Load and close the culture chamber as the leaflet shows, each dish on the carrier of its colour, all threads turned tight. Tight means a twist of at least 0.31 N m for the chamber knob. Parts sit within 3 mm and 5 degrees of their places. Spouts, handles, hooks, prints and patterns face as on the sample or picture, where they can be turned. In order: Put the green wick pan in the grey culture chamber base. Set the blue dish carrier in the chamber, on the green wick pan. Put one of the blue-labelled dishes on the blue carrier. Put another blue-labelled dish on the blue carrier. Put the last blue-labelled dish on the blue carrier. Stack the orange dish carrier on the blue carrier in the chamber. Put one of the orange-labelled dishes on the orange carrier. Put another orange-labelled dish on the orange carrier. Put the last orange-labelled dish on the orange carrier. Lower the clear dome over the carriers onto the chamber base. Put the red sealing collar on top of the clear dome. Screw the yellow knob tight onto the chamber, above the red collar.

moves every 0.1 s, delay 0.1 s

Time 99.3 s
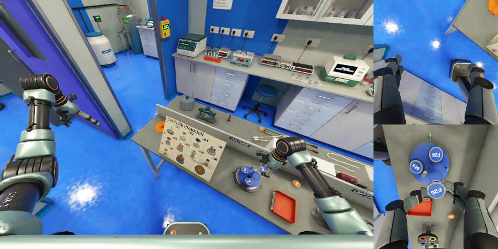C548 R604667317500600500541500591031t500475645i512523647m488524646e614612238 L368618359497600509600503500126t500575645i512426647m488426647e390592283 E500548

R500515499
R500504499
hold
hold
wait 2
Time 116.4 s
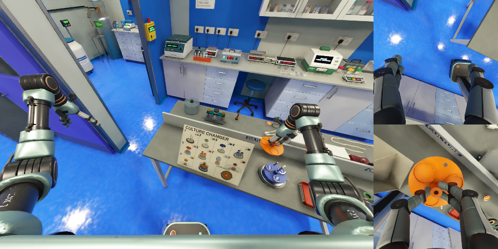C548 R622647346499600500595500530012t500484645i512512646m488513646e604606273 L367618358497600509600503500126t500575645i512426647m488426647e384592281 E500548

B487477456
B491483466
B495489478
hold
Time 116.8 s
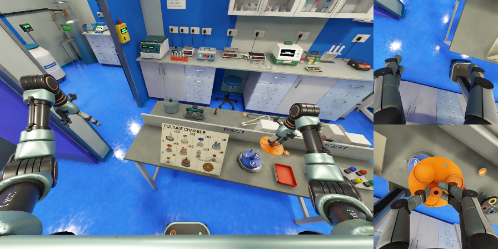C548 R621647346499600500595500530012t500484645i512512646m488513646e606606271 L367618359497600509600503500126t500575645i512426647m488426647e387592283 E500548

hold
hold
hold
hold
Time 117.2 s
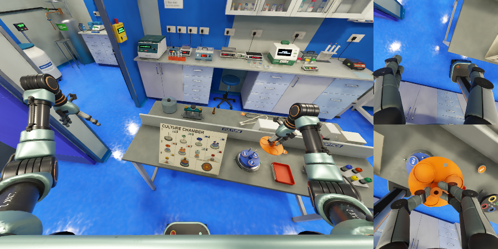C548 R622646346500600500595500530012t500484645i512512646m488513646e609606269 L368619359497600509600503500126t500575645i512426647m488426647e390592283 E500548

hold
hold
hold
hold
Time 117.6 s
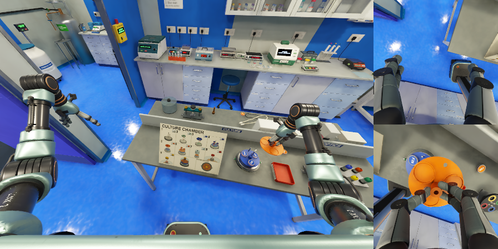C548 R622646346500600500595500530012t500484645i512512646m488513646e608606269 L367618359497600509600503500126t500575645i512426647m488426647e389592283 E500548

hold
R504505495
R509511490
R511513488
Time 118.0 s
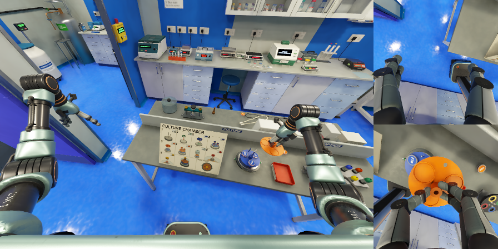C548 R624648345500600500595500530012t500484645i512512646m488513646e610606268 L368618359497600509600503500126t500575645i512426647m488426647e390592283 E500548

R510510491
R506506495
hold
hold
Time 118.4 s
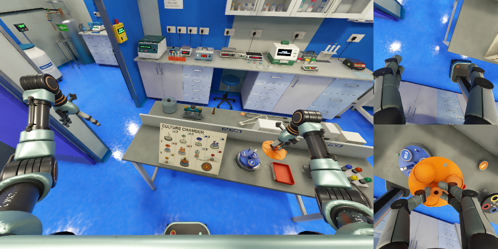C548 R626652342500600500595500530012t500484645i512512646m488513646e611606265 L367618359497600509600503500126t500575645i512426647m488426647e389592283 E500548

hold
R485498500500501500500
R470498502500502500500
R463499504500503500500
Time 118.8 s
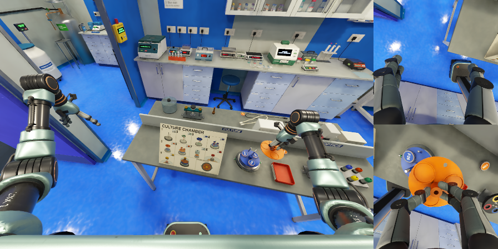C548 R622652343500600500596500530012t500484645i512512646m488513646e610607265 L367618359497600509600503500126t500575645i512426647m488426647e389592283 E500548

R463499504
R468500504500502500500
R474502503
R485506501
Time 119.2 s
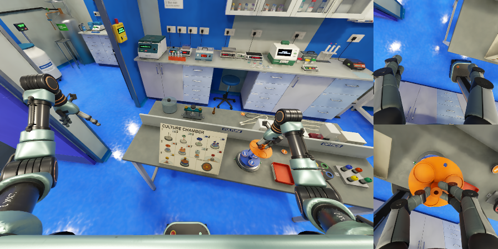C548 R608653345500600500597500526012t500484645i512512646m488513646e602613267 L368618359497600509600503500126t500575645i512426647m488426647e390592283 E500548

R494509499
R499507498
hold
hold
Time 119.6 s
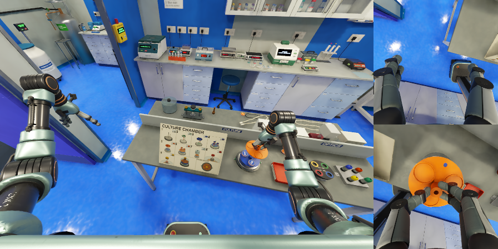C548 R605656345500600500597500526012t500484645i512512646m488513646e598615268 L368618359497600509600503500126t500575645i512426647m488426647e389592283 E500548

R500499499
hold
hold
R500500499
R501502499
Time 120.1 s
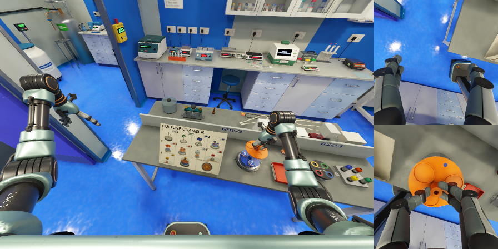C548 R605656346500600500597500526012t500484645i512512646m488513646e598615268 L368618359497600509600503500126t500575645i512426647m488426647e390592283 E500548

R501504499
R500505499
R500504498
R500504498
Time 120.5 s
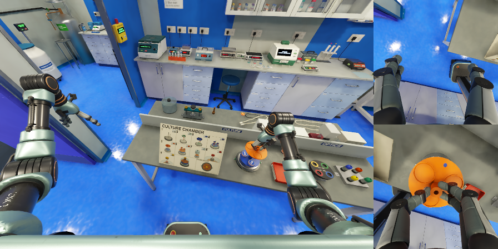C548 R605658346500600500597500526012t500484645i512512646m488513646e597616268 L368618359497600509600503500126t500575645i512426647m488426647e389592283 E500548

R500503499
R500501499
hold
hold
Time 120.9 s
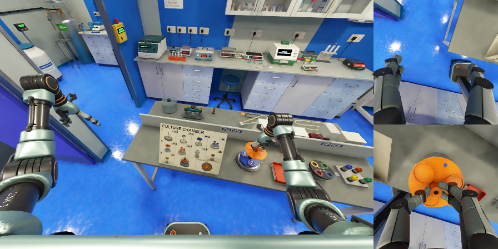C548 R605660346500600500597500526012t500484645i512512646m488513646e597616268 L368618359497600509600503500126t500575645i512426647m488426647e390592283 E500548

R501508498
R501517498
R500521499
R500520499
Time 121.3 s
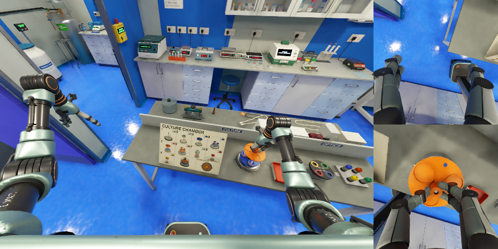C548 R605665345500600500597500526012t500484645i512512646m488513647e596617267 L368618359497600509600503500126t500575645i512426647m488426647e390592283 E500548

R500518499
R500513499
R500509499
R500508499
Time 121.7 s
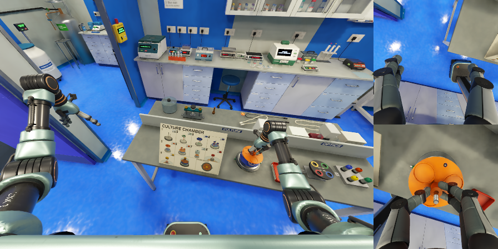C548 R605672346500600500597500526012t500484645i512512646m488513646e594618267 L368618359497600509600503500126t500575645i512426647m488426647e390592283 E500548

R500508499
R500508499
hold
hold
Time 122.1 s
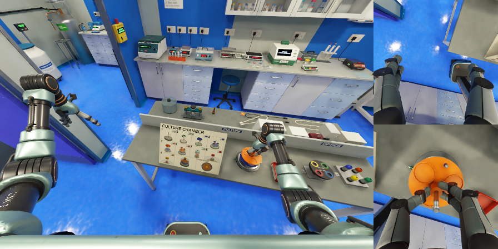C548 R605676346500600500597500526012t500484645i512512646m488513646e593619267 L368618359497600509600503500126t500575645i512426647m488426647e390592283 E500548

R500499499
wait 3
Rt500505498i500497499m500496499
Rt500500501i500499500m500499500
Rt500498500i500501500m500502500
Rt500497500i500503500m500503500
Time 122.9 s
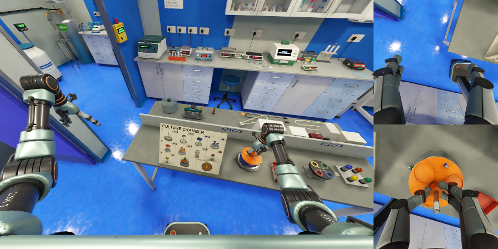C548 R605676346500600500597500526013t500483645i512513646m488514647e593619267 L368618359497600509600503500126t500575645i512426647m488426647e390592283 E500548

Rt500496499i500504499m500504499
Rt500492500i500510500m500510500
Rt500494500i500510500
hold
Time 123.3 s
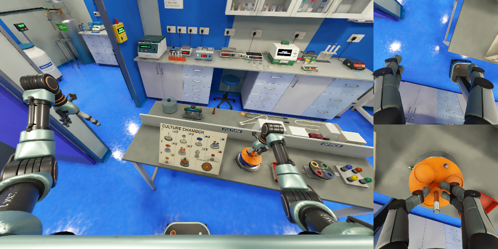C548 R605676346500600500597500526023t500478645i512517646m488518646e593619267 L368618359497600509600503500126t500575645i512426647m488426647e390592283 E500548

Rt500498500
hold
hold
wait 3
R501490498
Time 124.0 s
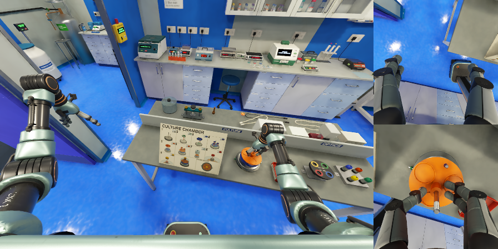C548 R605676346500600500597500526034t500474645i512525646m488525647e593619267 L368618359497600509600503500126t500575645i512426647m488426647e390592283 E500548

R501475498
R500465499t500493500i500507500m500507500
R500463499
R500464499
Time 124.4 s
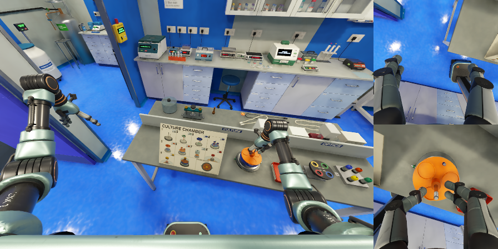C548 R605667346500600500597500526037t500472645i512526646m488526647e595618267 L368618359497600509600503500126t500575645i512426647m488426647e390592283 E500548

R500470499
R501479499
R501490499
hold
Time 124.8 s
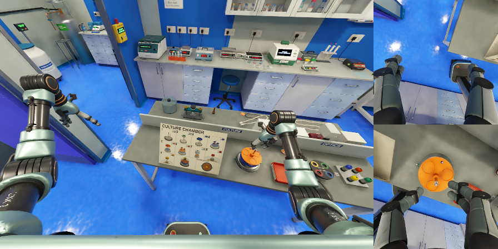C548 R605655346500600500597500526048t500467645i512532646m488532647e598615268 L368618359497600509600503500126t500575645i512426647m488426647e390592283 E500548

hold
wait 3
R501500499
hold
hold
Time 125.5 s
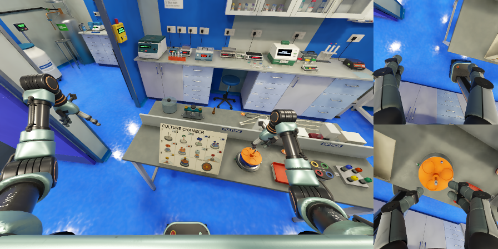C548 R605654346500600500597500526048t500467645i512532646m488532647e598615268 L368618359497600509600503500126t500575645i512426647m488426647e390592283 E500548

hold
B502499500
B507495502
B515490504
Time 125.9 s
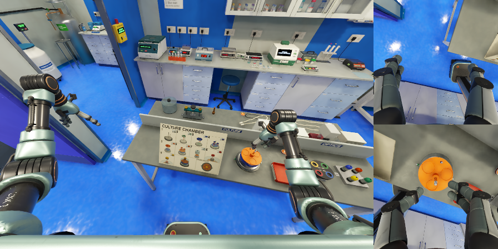C548 R605654346500600500597500526048t500467645i512532646m488532647e599615269 L368618359497600509600503500126t500575645i512426647m488426647e390592283 E500548

B523485506
B531481508
B538476510
B543472511
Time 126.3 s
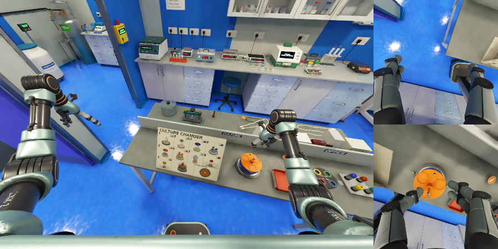C548 R605654347500600500597500526048t500467645i512532646m488532647e598615268 L368618360497600509600503500126t500575645i512426647m488426647e390592283 E500548

B547469512
B551467513
B554466514
B556465515
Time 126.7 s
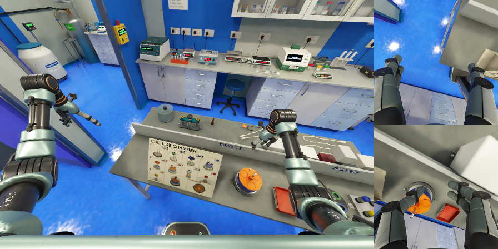C548 R605654346500600500597500526048t500467645i512532646m488532647e597615266 L368618359497600509600503500126t500575645i512426647m488426647e388592281 E500548

B557464515
B557464515
B557464515
B554466514
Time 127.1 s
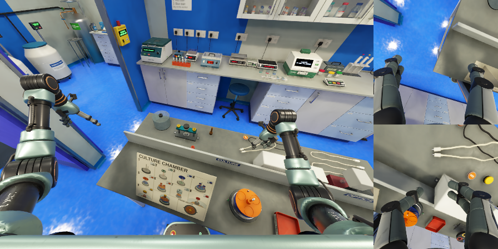C548 R605654346500600500597500526048t500467645i512532646m488532647e597615265 L368618359497600509600503500126t500575645i512426647m488426647e388592281 E500548

B549469512
B546471512
B540474511
R498498497 B534478509
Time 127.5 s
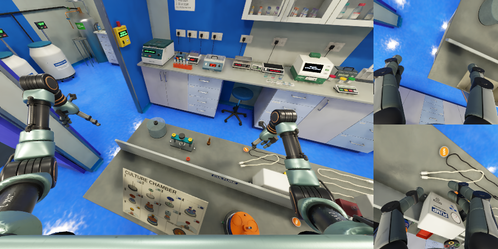C548 R605655345500600500597500526048t500467645i512532646m488532647e597615265 L367618358497600509600503500126t500575645i512426647m488426647e388592280 E500548

B527483507
B520488505
B512492503
hold
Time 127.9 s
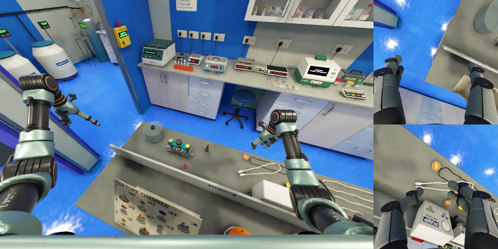C548 R605655345500600500597500526048t500467645i512532646m488532647e597615266 L367618358497600509600503500126t500575645i512426647m488426647e388592281 E500548

hold
hold
hold
hold
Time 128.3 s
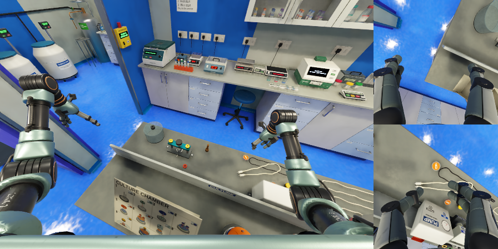C548 R605654346500600500597500526048t500467645i512532646m488532647e599615269 L368618359497600509600503500126t500575645i512426647m488426647e390592283 E500548

hold
hold
hold
hold
